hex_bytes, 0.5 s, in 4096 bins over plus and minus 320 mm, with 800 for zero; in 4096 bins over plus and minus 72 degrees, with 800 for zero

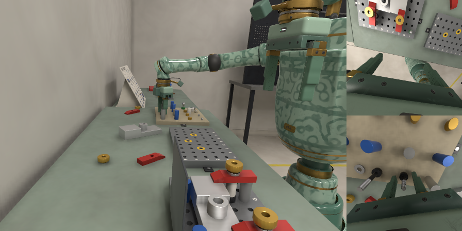R -39 247 1017, 1 100 -1, 48 -1 -88, 40. L 221 45 422, 1 100 0, -10 0 99, 110. Base. Camera 269, 1 25 97, 100 -6 0

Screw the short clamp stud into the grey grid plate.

7FF800822800800800FFF800800800800800800000800800800
